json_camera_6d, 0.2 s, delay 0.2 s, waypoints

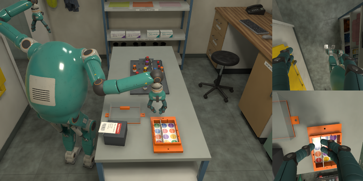R 122 115 1187, 8 79 60, 100 -5 -7, 14, tips 0 -16 145, 12 15 147, -12 15 147. L -784 -498 1723, 0 80 61, 97 14 -19, 126, tips 0 75 145, 12 -74 147, -12 -74 147. Base. Camera 1772, 0 -80 -61
{"right": {"position": [0.122, 0.115, 1.187], "rotation": [0.031, -0.608, 0.793, 0.996, -0.047, -0.075], "gripper": 0.014, "thumb": [0.000, -0.016, 0.145], "index": [0.012, 0.015, 0.147], "middle": [-0.012, 0.015, 0.147]}, "left": {"position": [-0.784, -0.498, 1.723], "rotation": [0.241, -0.588, 0.772, 0.971, 0.144, -0.193], "gripper": 0.126, "thumb": [0.000, 0.075, 0.145], "index": [0.012, -0.074, 0.147], "middle": [-0.012, -0.074, 0.147]}, "base": [0.000, 0.000, 0.000]}

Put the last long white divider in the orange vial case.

{"right": {"position": [0.122, 0.099, 1.207], "rotation": [0.031, -0.608, 0.793, 0.996, -0.047, -0.075], "gripper": 0.014, "thumb": [0.000, -0.016, 0.145], "index": [0.012, 0.015, 0.147], "middle": [-0.012, 0.015, 0.147]}, "left": {"position": [-0.784, -0.498, 1.724], "rotation": [0.241, -0.588, 0.772, 0.971, 0.144, -0.194], "gripper": 0.126, "thumb": [0.000, 0.075, 0.145], "index": [0.012, -0.074, 0.147], "middle": [-0.012, -0.074, 0.147]}, "base": [0.000, 0.000, 0.000]}
